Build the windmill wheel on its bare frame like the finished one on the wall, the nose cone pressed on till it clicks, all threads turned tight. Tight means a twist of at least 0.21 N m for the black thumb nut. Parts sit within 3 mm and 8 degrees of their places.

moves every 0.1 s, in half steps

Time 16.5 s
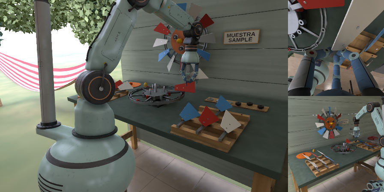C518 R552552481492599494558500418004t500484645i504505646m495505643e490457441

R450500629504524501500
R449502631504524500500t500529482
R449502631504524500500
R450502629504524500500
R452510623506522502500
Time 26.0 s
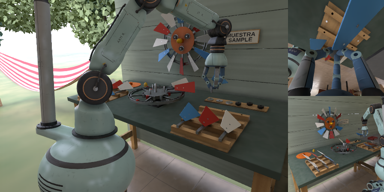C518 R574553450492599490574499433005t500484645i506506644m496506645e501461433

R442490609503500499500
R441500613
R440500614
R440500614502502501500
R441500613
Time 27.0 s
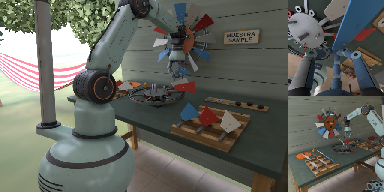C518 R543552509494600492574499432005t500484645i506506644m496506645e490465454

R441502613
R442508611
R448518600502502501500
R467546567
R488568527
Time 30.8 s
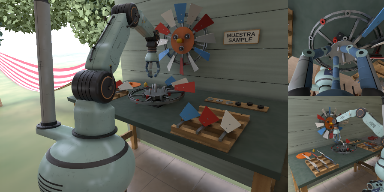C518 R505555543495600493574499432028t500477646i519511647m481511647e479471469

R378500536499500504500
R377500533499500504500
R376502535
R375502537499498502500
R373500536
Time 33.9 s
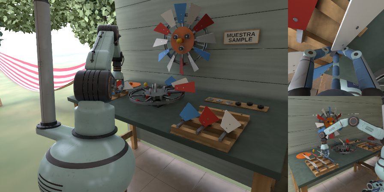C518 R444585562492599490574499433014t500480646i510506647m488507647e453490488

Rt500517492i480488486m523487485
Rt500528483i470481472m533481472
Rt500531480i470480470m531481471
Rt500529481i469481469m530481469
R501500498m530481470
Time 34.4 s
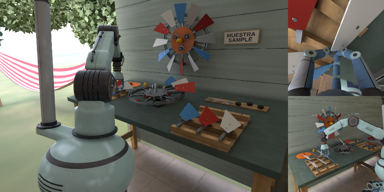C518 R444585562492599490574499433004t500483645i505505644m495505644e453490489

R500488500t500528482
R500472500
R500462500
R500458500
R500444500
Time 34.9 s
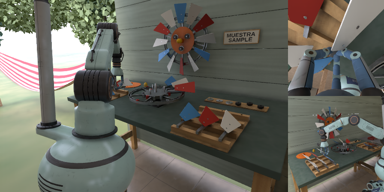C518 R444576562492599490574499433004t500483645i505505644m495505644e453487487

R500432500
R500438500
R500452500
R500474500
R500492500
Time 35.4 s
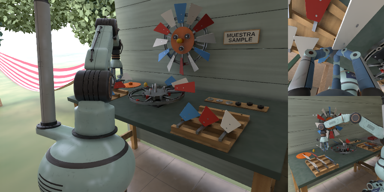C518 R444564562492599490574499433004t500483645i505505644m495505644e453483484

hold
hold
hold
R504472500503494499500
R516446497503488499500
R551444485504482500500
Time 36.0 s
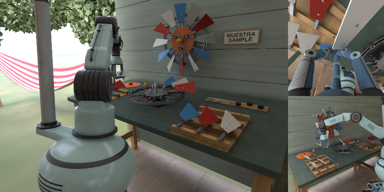C518 R447557562493599491578500438004t500483645i505505644m495505644e453481483

R590456476506478500500
R618476469504476500500
R630492467505476498500
R635500465505476498500
R633500464505476498500
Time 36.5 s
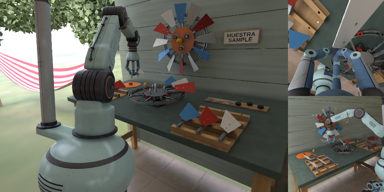C518 R481553553495600495590502457004t500483645i505505644m496505644e466472474

R635500465503476497500
R632500466503476497500
R632502466504476495500
R625510468504478495500
R588542475503486497500
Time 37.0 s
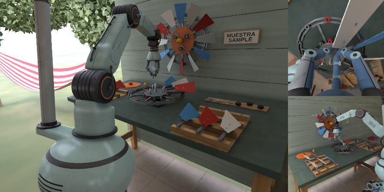C518 R513554544498600497597501475004t500483645i505505644m496505644e480472469

R545570489503492499500
R516572497
R503556499
R498530499
hold
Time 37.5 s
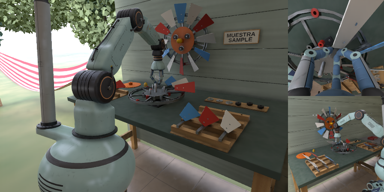C518 R519569543498600498598501479004t500483645i505505644m496505644e483476471

hold
hold
R500500500
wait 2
R501504498509500499500
R501510498515502499500
R501512496515502499500
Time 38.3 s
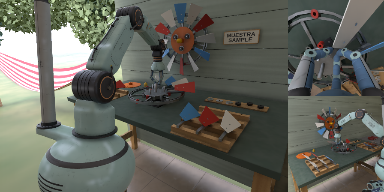C518 R519570543499600504598502479004t500483645i505505644m496505644e483474469

R501514498509500499500
R500514500
R500516500
R500518500
R500518500
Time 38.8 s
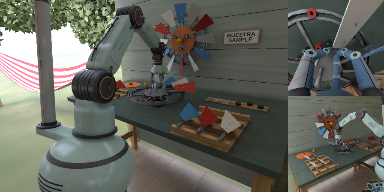C518 R519574542499600508598502479004t500483645i505505644m496505644e483473469

R500512500
hold
R500502500502500501500
hold
hold
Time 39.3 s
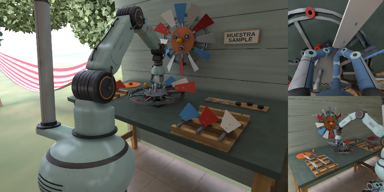C518 R519576542499600508598503479004t500483645i505505644m496505643e484474469

R500500500t500522488i476484479m523485480
Rt500508496i491494494m509494494
Rt500499500i501500500m499500500
Rt500497500i502502500m497502500
Rt500496500i504502500m496502500
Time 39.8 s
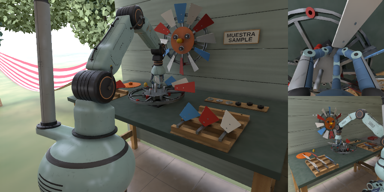C518 R519575542499600508598503479010t500480645i508506645m494506644e484474469

R500498500t500494501i509505501m490505502
R499482497t500493501i510504502m488505503
R500462496t500498501m487505503
R500436496t500503501i505502501m493502502
R492418499t500504500
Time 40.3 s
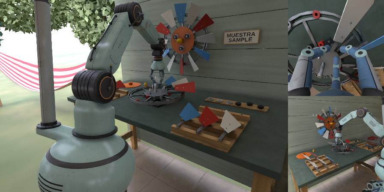C518 R519565542499600509598503479029t500476647i518511646m481511647e482470466

R458426514497506501500i502501500
R420444530494512504500
R393472541492518504500
R377490548492520504500
R373500549492520505500
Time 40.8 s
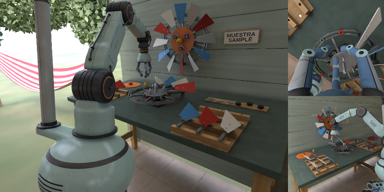C518 R494555551497600503594504465029t500478646i519511646m480511647e473468468

R376500548492520505500
R373500549492520504500
R376500548492520504500
R373502549492520504500
R377502548494520504500
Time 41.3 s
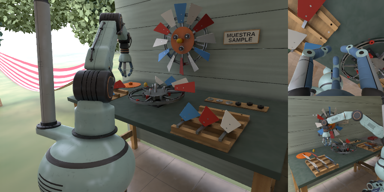C518 R459555564495600496585502448029t500478646i519511646m480511647e460477480

R373500549492520504500
R376502548492520504500
R390518542493518502500
R410534535495514502500
R438558524497510503500
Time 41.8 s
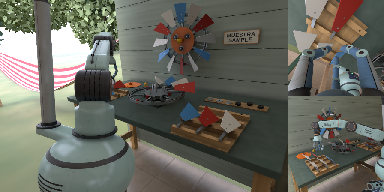C518 R430560575492599491575500434029t500478646i519511646m480511647e445501494

R470578512
R490576505500502500500
R499558502
R502538501
R502514501
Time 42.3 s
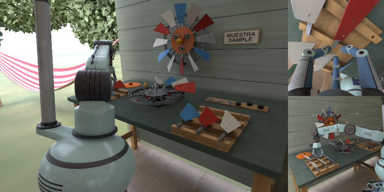C518 R428575576492599491574500433029t500478646i519511646m480511647e443508496

hold
hold
hold
R501522503
R501542503498500499500
R503544503
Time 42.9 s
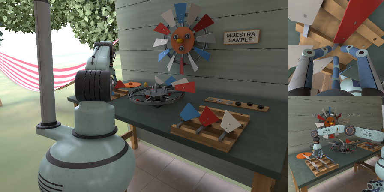C518 R428580577492599490575499433029t500478646i519511646m480511647e443511497

R502536505t500504500i496497500m505497500
R501522503
R500510500t500504500m505497499
Rt500504500i496498500m505497499
Rt500504500i496498500m505497500
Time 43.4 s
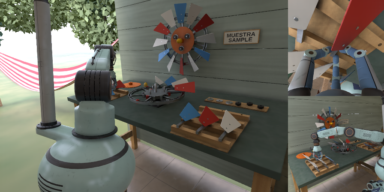C518 R428585577492599491575500433019t500481646i515509647m485508646e443514497

Rt500499500i496497500
Rt500499500i495497500m505497500
Ri495497500m505496500
Ri495497499m506496499
Ri499499499m506496499
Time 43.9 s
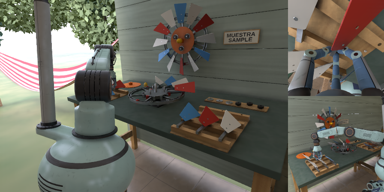C518 R428585577492599490575500433013t500481647i510507647m489506648e443513497

Ri499499499
Rt500513494i485491490m516490489
Rt500525486i472483478m528483476
Rt500533479i466479467m534479465
R500500500m532480466
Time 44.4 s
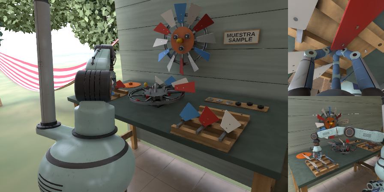C518 R428585577492599490575500433004t500482646i505504644m495504646e443514497

R500488500t500530481m533480465
R500474500
R500464500
R500458500
R500444500
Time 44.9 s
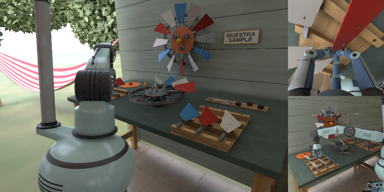C518 R428578577492599490574499433004t500483646i505505644m495504646e443512497

R500430500
R500436500
R501454498
R501476498e496528505
hold
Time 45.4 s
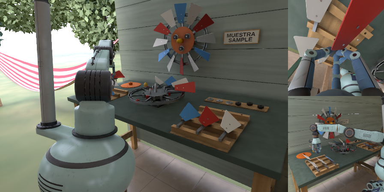C518 R428564577492599491574499433004t500483646i505505644m495504646e441516498

hold
hold
hold
R501484496500494500500e500502500
hold
hold
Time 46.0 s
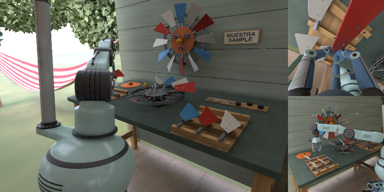C518 R428562577492599490576499435004t500483646i505505644m495504646e441517498

R500500500
hold
hold
R505478493502490501500e509438486
R513456483502480501500e516400474
R542452473502472501500
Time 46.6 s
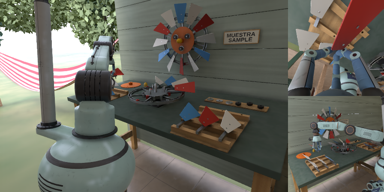C518 R430557575493599490581500441004t500483646i505505644m495504646e443506495

R576464468502462501500
R601480463502460501500
R613492459503460499500
R617498456503460499500
R617500454502460501500
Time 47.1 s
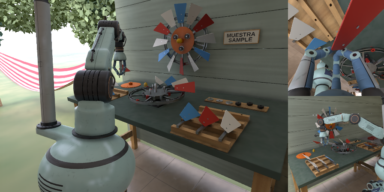C518 R453552566496599490596501471004t500483646i505505644m495504646e457483484

R621500451502460501500
R621500449501460498500
R619500450501462498500
R621500451500460500500
R618504452500460500500
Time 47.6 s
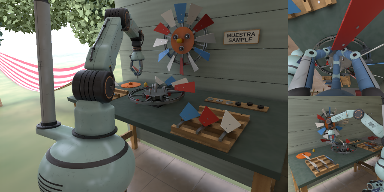C518 R489552551499599490599502511004t500483646i505505644m495504646e470473474

R614512453501462498500
R576536467499474497500
R539566482498486499500
R512572496
R502556501
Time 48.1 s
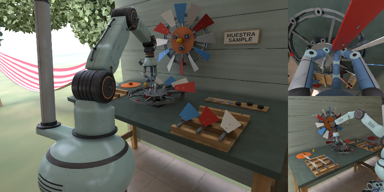C518 R507563543501599489595502532004t500483646i505505644m495504646e477475473

R498530499
R500510500
hold
R500500500
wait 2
R498508499
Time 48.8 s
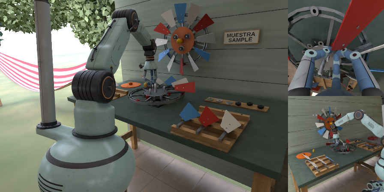C518 R507568543501599489595502531004t500483646i505505644m495504646e478476474

R498516499503500499500
R498520499
R500516500
R500520500
R500522500
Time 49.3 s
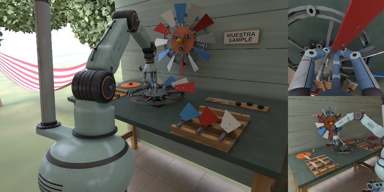C518 R507573543502600491595501532004t500483646i505505644m495504646e478477474

R500514500
hold
hold
Rt500516492i482488486m519488485
R500498500t500499500i499500500m501500500
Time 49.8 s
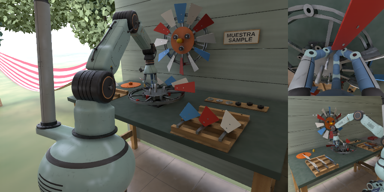C518 R507575543502600491595501532005t500482646i505505645m495505646e478477475

Rt500498500i502501500m498501500
Rt500496500i503502500m497502500
Rt500493500i510505500m489506500
R500498500t500492500i511505501m489505500
R501482498t500496500m490504500
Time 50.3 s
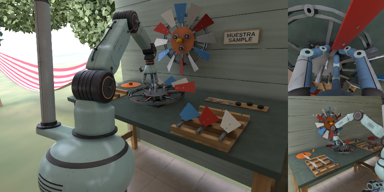C518 R507575543502600491595501532022t500475646i513509645m486509646e478477475

R501462496t500502500i506502501
R502436494t500505501i503501501
R493420495498502499500
R458426497498510499500t500502500
R421446500500522500500i501500500
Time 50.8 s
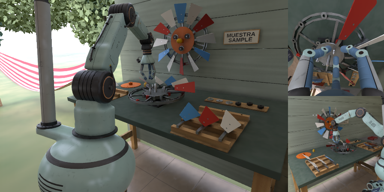C518 R501557542502600490596501526028t500478647i519511647m481511646e475470470

R391472500500530500500
R372490499499536502500
R367500502499536502500
R365500501499536502500
R366500499499538502500
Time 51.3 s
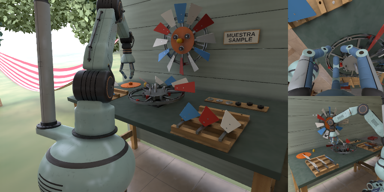C518 R466555542499600490600501493028t500478646i519511646m481511646e463464467

R366500499499538502500
R370500501499536502500
R370500501499536502500
R368500500499536502500
R365500501499538502500
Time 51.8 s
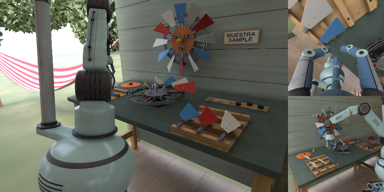C518 R430555542496599491592501460028t500478646i519511646m481511646e450464467

R368500500497538501500
R368504500497536503500
R382522501497532503500
R402542500499528502500
R436566500499518502500
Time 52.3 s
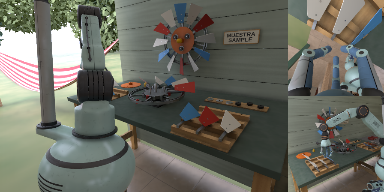C518 R398561542492599491576500435028t500478646i519511646m481511646e436470472

R475580499499508502500
R496572500
R500552500
R500526500
hold
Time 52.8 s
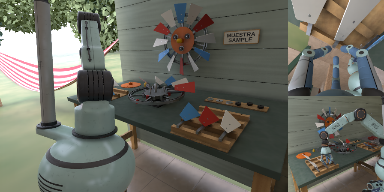C518 R397575542491599491575500433028t500478646i519511646m481511646e433475477

R502500501
hold
hold
hold
R500522500501500498500
R502542501499500497500
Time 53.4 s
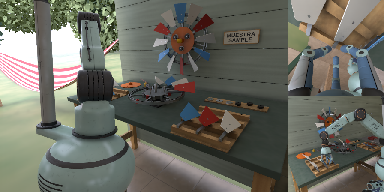C518 R397577542492599491575500433028t500478646i519511646m481511646e433476477

R503546503
R503538503t500504500i496498500m503498500
R502524501
Rt500504500i496498500m503498500
Rt500504500i496497500m504498500
